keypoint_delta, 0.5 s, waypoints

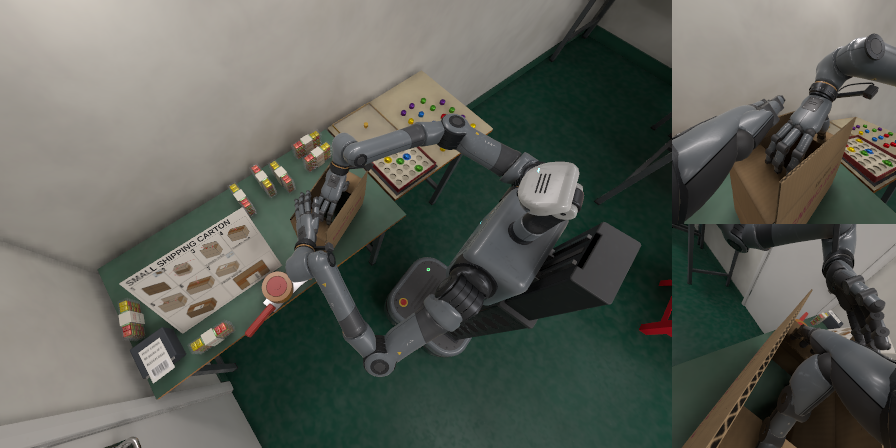R -24 997 511, 0 100 0, -47 0 -88, 96, tips 18 -37 106, 32 130 106, 6 131 107, -21 131 104. L -62 933 422, 50 69 53, 52 24 -82, 28, tips 58 -103 74, 33 -142 97, 6 -153 102, -22 -147 94. Base. Camera 1968, -2 92 40, 100 2 0

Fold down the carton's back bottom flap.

R498503502502500499502501499t500500500i500499500m500498501r500500500 L509516493508498493502499500t499500500i500500500m500500500r500504503 B500500500
